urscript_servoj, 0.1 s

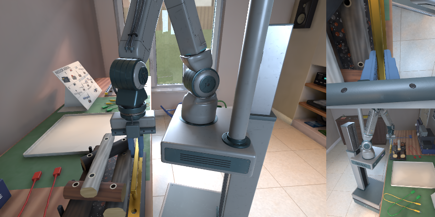R joints -30 17 39 133 -18 35 153, 209 316 150, 0 0 -100, -94 -33 0, 12. Torso joints 514. Base. Camera 30 674 461, 24 -88 -41, -97 -26 -2
servoj([-0.5273, 0.2897, 0.6720, 2.3247, -0.3185, 0.6110, 2.6752])
rq_move(228)
set_torso([0.514])
set_base([0.000, 0.000, 0.0000])

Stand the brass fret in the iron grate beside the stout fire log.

servoj([-0.6436, 0.3917, 0.5774, 2.3259, -0.4344, 0.5191, 2.7994])
rq_move(255)
set_base([0.000, 0.000, 0.0005])
